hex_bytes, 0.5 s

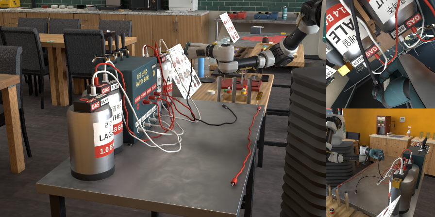R 122 323 2022, -33 -17 93, -93 21 -29, 3, tips 16 33 124, 16 59 125, 7 45 62, -10 43 56, -22 42 51. Base. Camera 630, 0 30 95, 100 0 0

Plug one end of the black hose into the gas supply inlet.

731A2C56058590D791FFF800800800800800800800800800800800800800800800800800800
